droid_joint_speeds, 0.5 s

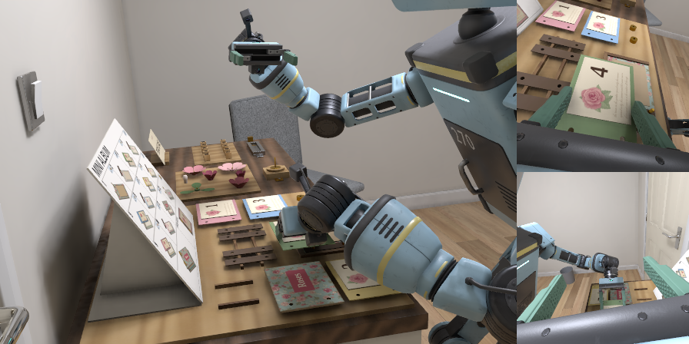R joints 90 30 -21 87 -53 84 -48, 519 -134 383, -17 98 -9, 98 18 9, 110. L joints 61 35 -36 109 -95 68 -40, 485 73 67, 8 -82 -57, -100 -10 0, 85. Torso joints 395. Base. Camera 604 1015 482, -4 -96 -29, -100 6 -7

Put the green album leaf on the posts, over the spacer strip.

[0.00, 0.00, 0.00, 0.00, 0.00, 0.00, 0.00, 0.00, -0.07, -0.13, -0.19, 0.28, -0.38, -0.09, 0.36, 0.29, 0.000, 0.000, 0.000, 0.000]
